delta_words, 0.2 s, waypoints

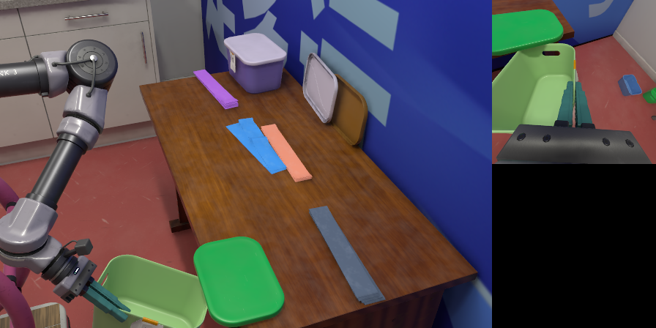R -256 834 634, 71 68 -18, -21 -5 -98, 4. Camera 1626, 0 59 81, 100 1 0

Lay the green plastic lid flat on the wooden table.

R left 14 down 3 near 6 tipnear 1 tipleft 3 close 4
